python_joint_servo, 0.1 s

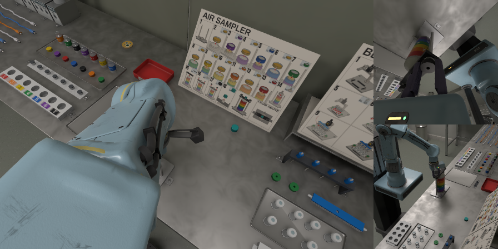R joints 58 22 76 127 -43 60 -124, 411 25 209, 0 0 -100, -61 -79 0, 27. Torso joints 553. Base. Camera 285 -125 664, 45 26 -86, 55 -83 4
arm.servo_j([1.014, 0.376, 1.320, 2.208, -0.756, 1.043, -2.166])
arm.gripper.move(0.027)
torso.move(0.553)
base.move(0.000, 0.000, 0.000)

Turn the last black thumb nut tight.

arm.servo_j([0.945, 0.298, 1.214, 2.219, -0.643, 0.993, -1.741])
arm.gripper.move(0.023)
